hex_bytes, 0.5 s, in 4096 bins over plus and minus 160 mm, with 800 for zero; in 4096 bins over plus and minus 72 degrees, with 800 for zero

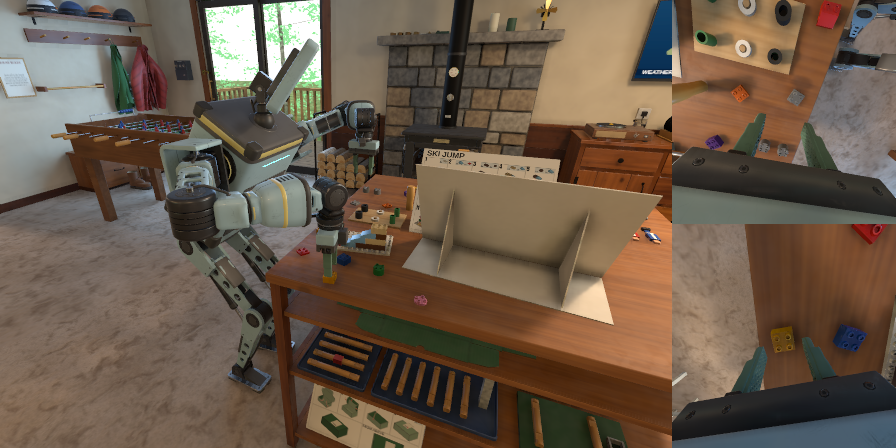R -17 494 775, 0 100 0, 20 0 98, 50. L 109 392 1329, 0 100 0, -92 0 38, 50. Base. Camera 540, 0 43 90, 100 0 0

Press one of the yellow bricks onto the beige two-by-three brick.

80E7FA8527F98028398A78008008008008008008A8800800800
